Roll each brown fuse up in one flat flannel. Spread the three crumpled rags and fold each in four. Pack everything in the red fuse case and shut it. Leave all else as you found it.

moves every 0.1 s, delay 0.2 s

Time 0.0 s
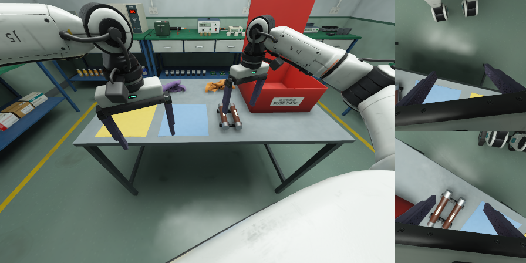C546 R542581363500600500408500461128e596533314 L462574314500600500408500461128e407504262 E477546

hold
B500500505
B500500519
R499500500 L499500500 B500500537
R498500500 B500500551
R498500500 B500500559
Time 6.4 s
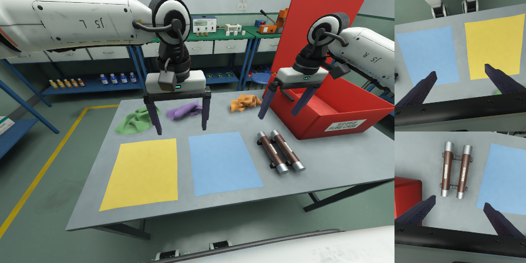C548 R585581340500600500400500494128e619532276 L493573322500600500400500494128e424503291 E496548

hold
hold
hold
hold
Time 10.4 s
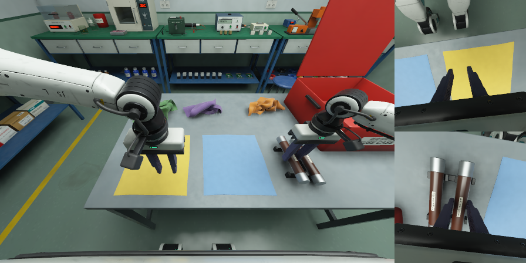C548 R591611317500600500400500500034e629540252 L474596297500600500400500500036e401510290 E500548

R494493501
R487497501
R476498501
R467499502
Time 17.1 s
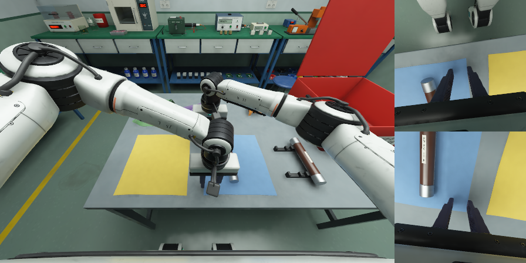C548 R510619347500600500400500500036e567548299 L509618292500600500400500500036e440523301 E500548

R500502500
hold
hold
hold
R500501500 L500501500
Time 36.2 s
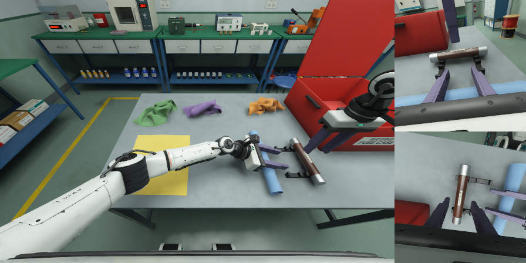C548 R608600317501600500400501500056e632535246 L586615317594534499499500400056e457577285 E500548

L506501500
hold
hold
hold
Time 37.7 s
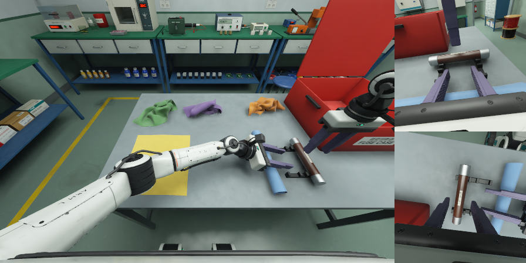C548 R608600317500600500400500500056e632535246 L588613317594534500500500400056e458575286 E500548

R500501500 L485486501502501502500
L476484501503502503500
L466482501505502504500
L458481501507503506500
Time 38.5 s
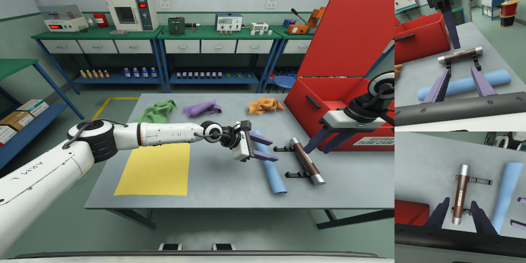C548 R608600317500600500400500500056e632535246 L564599318590544501494513401056e430552299 E500548

R500513500 L455494503508506508497e466483496
R500517500 L456497503508506508500
R500521500 L455498503508507509496
R500523500 L454498504509508509500
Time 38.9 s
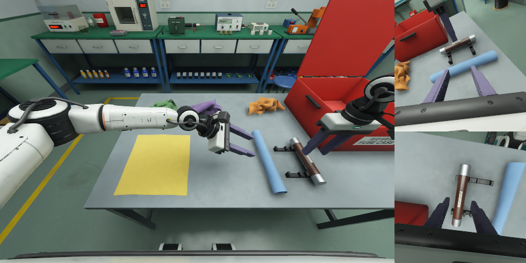C548 R608605317500600500400500500056e632536246 L543595320584555500484525404055e414543298 E500548

R500522500 L453498505509508509500
R500518500 L452499506509509510500
R500514500 L451499506509509511497
R500508500 L450499506509510511500
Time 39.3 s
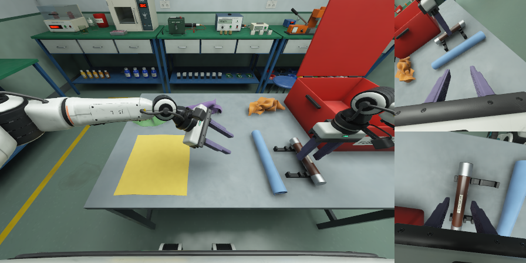C548 R608614317500600500400500500056e632538246 L523594322576565500471534411052e401538293 E500548

L449499507509511511500
L449500507509511511500e480487487
L449499508509512511500
L449499507508513512500
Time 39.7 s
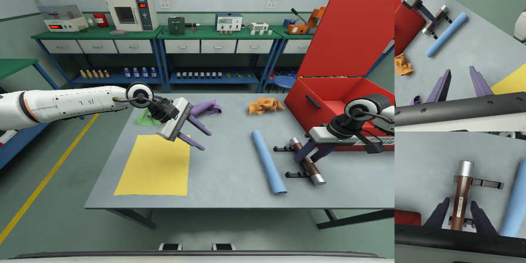C548 R608617317500600500400500500056e632539247 L500593325564577500452540422049e391533287 E500548

L449500508507513512496
L449500508507513512500
L449500508507513511495
L450499508506513511500e490491490
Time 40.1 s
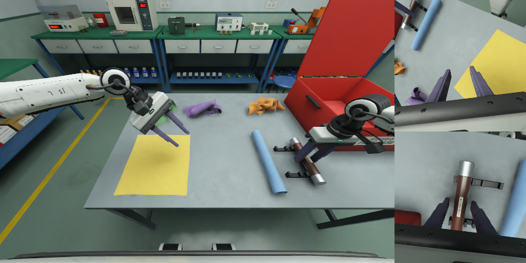C548 R608617317500600500400500500056e632539246 L478593328550587500432539438049e384530281 E500548

L452499508505513512500e493489492
L453500508505512512500
L454500507504512511497
L456499507503513510500
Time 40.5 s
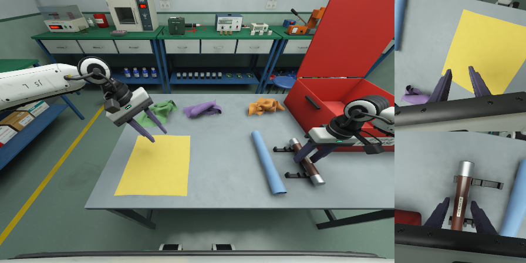C548 R608617317500600500400500500056e632539247 L456593331535594500416531456044e380527277 E500548

L458500507503512510500
L460500507503511510500
L462500506502511509497
L464500506501511509500
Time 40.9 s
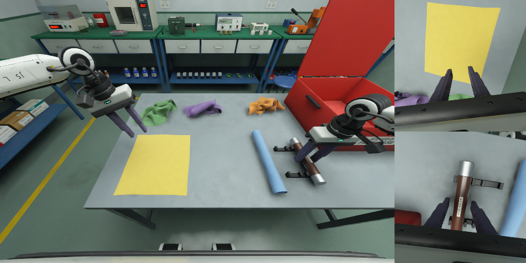C548 R608617317500600500400500500056e632539246 L437593335521598500405520475041e378526274 E500548

L466500506501510508500e499494498
L470499505501509507500
L473499504501508507500
L476500504501506506500
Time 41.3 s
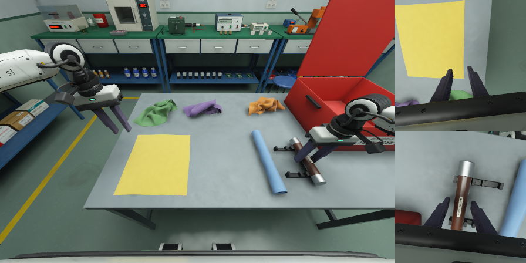C548 R608617317500600500400500500056e632539246 L421593337509600500401509491038e377524273 E500548

L480500503500505505497
L488500502500503503500
L496500501
hold
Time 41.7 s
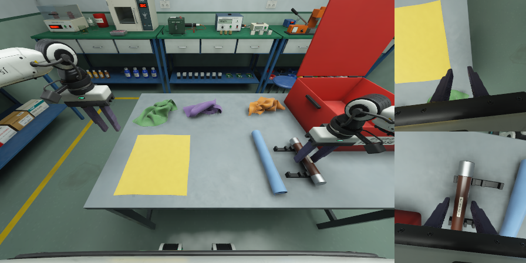C548 R608617317500600500400500500056e632539246 L412592339501600500400501500038e376524272 E500548

hold
hold
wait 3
L501500499
hold
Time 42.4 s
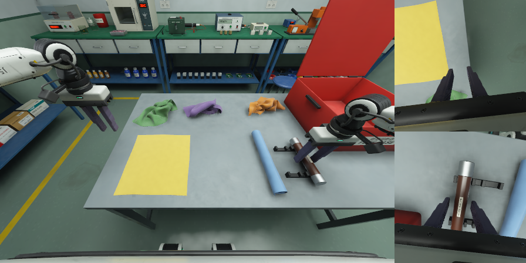C548 R608617317500600500400500500056e632539246 L411592339500600500400500500035e376524272 E500548

hold
hold
R500500500500500500464
hold
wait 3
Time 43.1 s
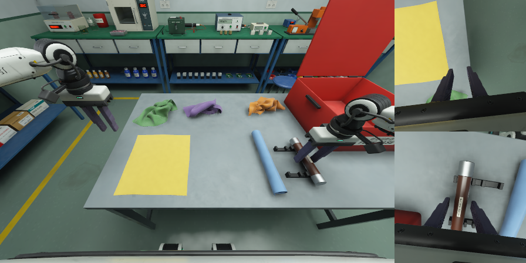C548 R608617317500600500400500500046e632539246 L411592338500600500400500500035e376524272 E500548

hold
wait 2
R501492500
R501485500
R500478501
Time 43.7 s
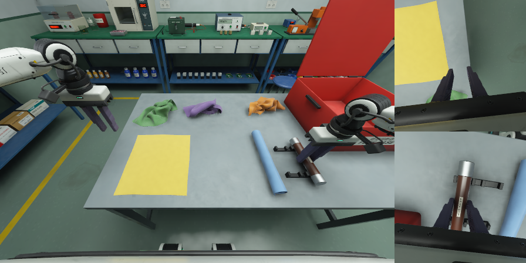C548 R608617317500600500400500500034e632539246 L411592338500600500400500500035e376524272 E500548

R499475500
R499478500
R499482500
R493486500
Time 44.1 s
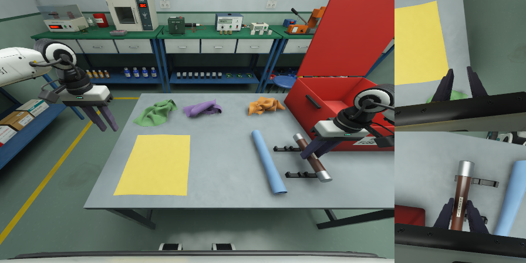C548 R608608316500600500400500500034e632537246 L411592338500600500400500500035e376524272 E500548

R485491500
R471493501
R459493501
R452495500e493500520
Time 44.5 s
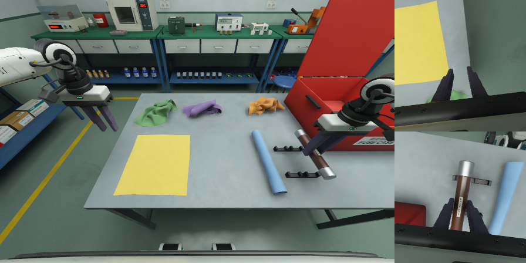C548 R603603317501600500400501501034e631537248 L411592338500600500400500500035e376524272 E500548

R450496500500500501500e490499524
R451497500
R453499500
R453500500
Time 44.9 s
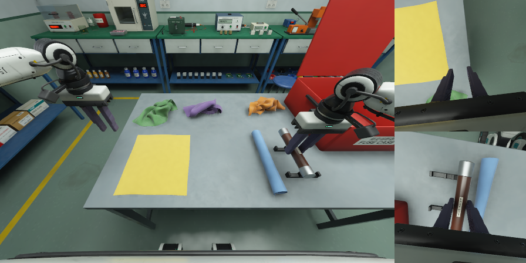C548 R582601317500600500400500501034e627537259 L411592338500600500400500500035e376524272 E500548

R452499500
R450499501
R449499501
R448500501
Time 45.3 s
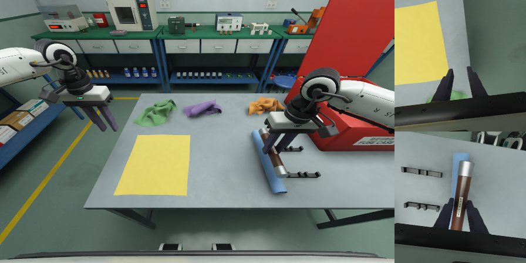C548 R561601317500600500400500501034e618540272 L411592338500600500400500500035e376524272 E500548

R447500501
R447500502e463500530
R447500502
R446501501
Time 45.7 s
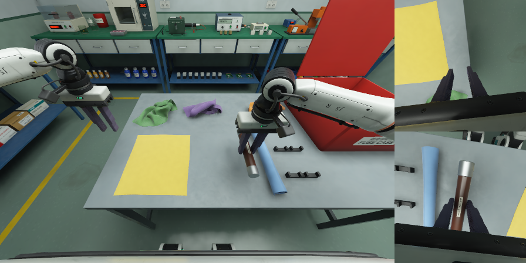C548 R538602318501600500400501501034e602541287 L411592338500600500400500500035e376524272 E500548

R447501501
R448501502
R449501502
R451501501
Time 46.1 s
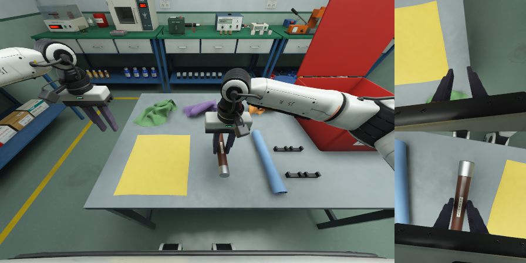C548 R514603319501600499400501501034e583542297 L411592338500600500400500500035e376524272 E500548

R452501501
R455502501
R458502501
R461502501
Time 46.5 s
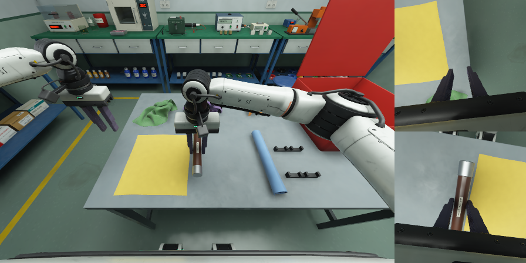C548 R493604319501600499400501501034e562542301 L411592338500600500400500500035e376524272 E500548

R463503501
R467504501
R470505501
R473510500
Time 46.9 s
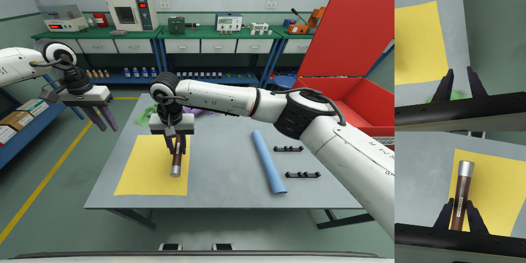C548 R476606320500600499400500501034e546542300 L411592338500600500400500500035e376524272 E500548

R475515500
R481516500
R488515500
R494512500
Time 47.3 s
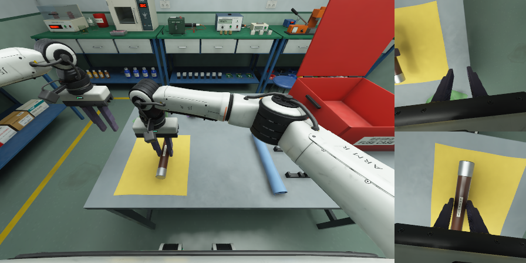C548 R464611320500600499400500500034e535544297 L411592338500600500400500500035e376524272 E500548

R498509500
R500508500
R500507500
R500505500
